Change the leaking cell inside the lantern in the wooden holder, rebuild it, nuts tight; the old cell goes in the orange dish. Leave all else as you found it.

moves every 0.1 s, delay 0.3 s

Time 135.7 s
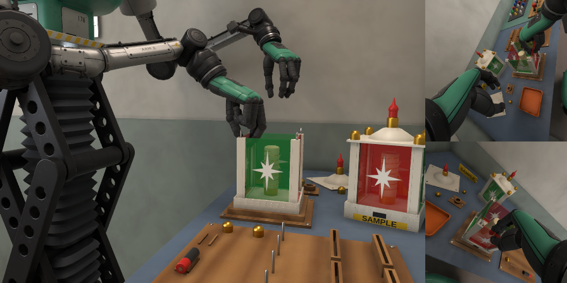C507 R517522420506600497594493467000t515540624i525552626m506553624r490541558l479540553e426484374 L540498469499600501457499590041t515481625i524425625m506425625r490460566l478461560e461472525

R500467500r499501499l500501499
R500459501e512497502 L499500498
R500454501e516496503 L498501490499500498500
R501453501e517495505 L496504478498500497500
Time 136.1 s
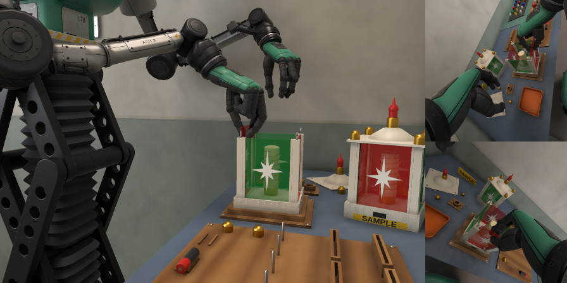C507 R517516420506600497594493467000t515539624i525552626m506553624r490542557l478541552e426484374 L540498469499600501457499590041t515481625i524425625m506425625r490460566l478461560e461472525

R501454500 L493507460497500494500e492513483
R500454499 L490510446495500492500e490516476
R499456492 L488511440495500492500e490517474
R498460483 L487512442496499494500e492515474
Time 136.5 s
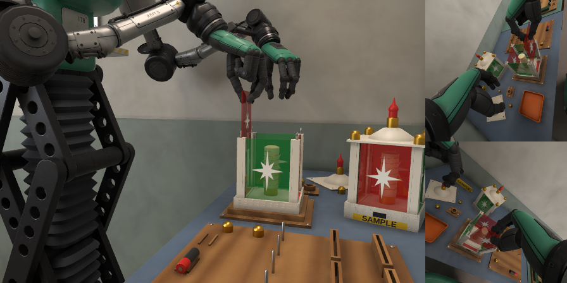C507 R517498421506600497594493467000t515539624i525552626m506553624r490542556l478542551e432483375 L539499463502600499457502590041t515481625i524425625m506425625r490460566l478461560e460473524

R497474465499500501500 L487512447497499496500e494513474
R495489448 L487513453498500497500e495511475
R493501438 L487513456e496509475
R494505437t503513495i498493497r500501499e475501456 L486512458
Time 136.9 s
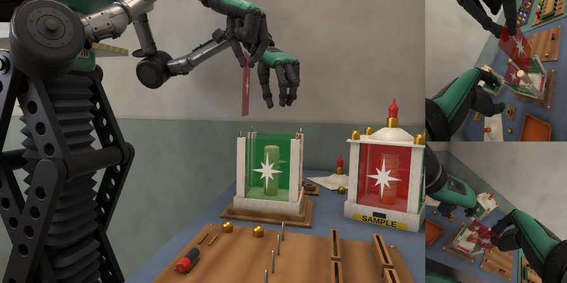C507 R516481417506600497594493467000t514539624i524551626m506554624r490542556l478542551e438480377 L534504439511599493457511589041t515481625i524425625m506425625r490460566l478461560e456479514

R502508439e478497459 L489509467
R513513443e483495466 L492507477
R527519452e493495478 L496504489
R539523460
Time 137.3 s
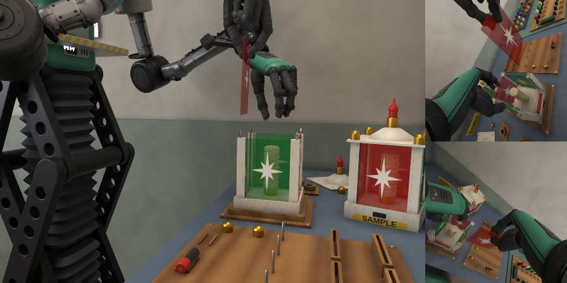C507 R514481392505600496594494467000t515539624i525551626m506554625r490543556l478542551e431481363 L529509422513599492457513590041t515481625i524425625m506425625r490460566l478461560e455483504

R546525466
R546527469
R541530473
R533535478
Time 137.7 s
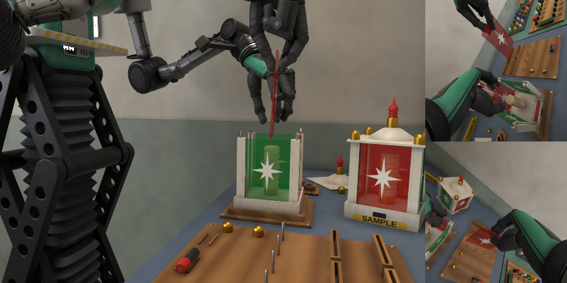C507 R525488373505600496594494467000t515539624i525551626m506554625r490543556l478542551e428479353 L527510418513599492457513589041t515481625i524425625m506425625r490460566l478461560e454484500

R520537487
R509537495
R502531501
R500522502
